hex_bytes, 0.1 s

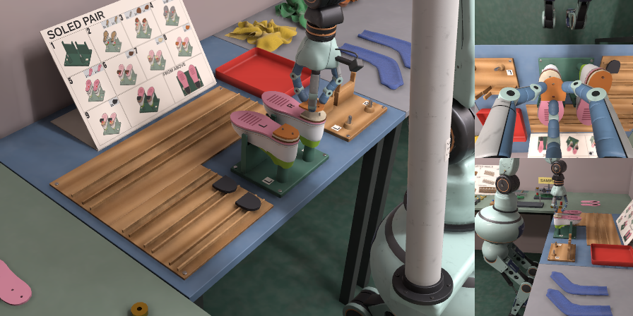R 168 678 1096, -1 100 -1, -94 -1 -33, 30, tips 0 -21 147, 20 12 147, -21 12 147. Base. Camera 849, 0 61 79, 100 -1 0

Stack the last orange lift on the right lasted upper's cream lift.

7FC7FA807800800800E598008008008008008007F3806800800800800
